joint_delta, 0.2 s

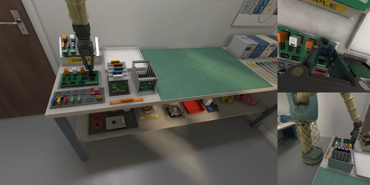R joints 111 6 8 81 -19 -32 6, 840 -212 79, -1 0 -100, 13 -99 0, 21. Torso joints 807. Base. Camera 112 -412 580, 69 -13 -71, -9 -99 9

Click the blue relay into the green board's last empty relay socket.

R495499500497500503500490 B500500500
